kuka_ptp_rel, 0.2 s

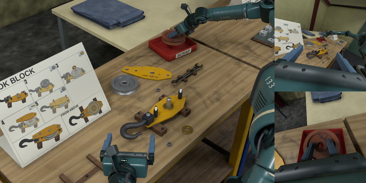R joints 92 68 -110 71 -110 34 38, 609 -567 89, 65 -23 -72, -33 -95 1, 42. L joints 14 47 18 95 -53 86 -54, 439 319 261, 28 -96 -7, -95 -29 8, 110. Torso joints 414. Base. Camera 140 946 996, 31 -71 -63, -91 -40 0

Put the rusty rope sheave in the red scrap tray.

R: PTP_REL {A1 -0.47, A2 -0.04, A3 -0.07, A4 0.40, A5 -1.77, A6 -0.28, A7 2.20}
R: GRIP(32.5)
